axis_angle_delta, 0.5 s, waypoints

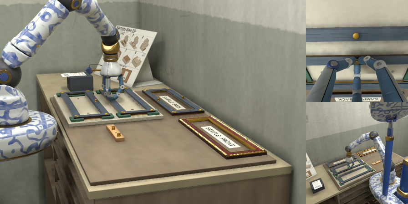R 477 217 57, 0 0 -100, 51 86 0, 7, tips 0 -11 146, 10 6 146, -11 6 146. Base. Camera 43 -1785 554, 28 93 -25, 96 -29 0

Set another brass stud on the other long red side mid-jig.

position: 0.0 0.0 0.0; gripper: 1.4; thumb: 0.0 -0.3 0.0; index: 0.3 0.2 0.0; middle: -0.3 0.2 0.0
base: 0.0 0.0 0.0
